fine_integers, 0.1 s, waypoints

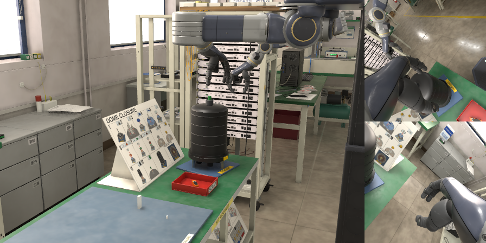R 444 -414 296, 0 0 -100, 99 14 0, 40, tips 14 19 124, 24 74 126, 7 75 126, -10 40 66, -22 39 60. L 405 -28 395, 1 0 -100, 36 93 0, 81, tips 15 1 124, 24 -94 126, 6 -95 125, -10 -40 66, -21 -39 60. Base. Camera -111 1341 611, 42 -87 -25, -90 -44 0
44398,-41373,29601,-20544,-23740,7,4020,1448,1929,12405,2364,7443,12551,652,7456,12554,-963,4026,6571,-2163,3916,5958,40503,-2841,39477,5742,30820,-18,8063,1491,104,12438,2389,-9446,12557,605,-9472,12530,-953,-4041,6612,-2089,-3910,5962,0,0,0

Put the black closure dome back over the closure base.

44392,-41403,29619,-20605,-23731,12,4061,1458,1860,12401,2364,7608,12543,651,7475,12530,-968,3935,6494,-2149,3914,5968,37455,1744,40375,5818,30861,-17,8070,1502,-1,12431,2393,-9440,12560,601,-9463,12534,-954,-4041,6612,-2065,-3912,5976,-33,28,1
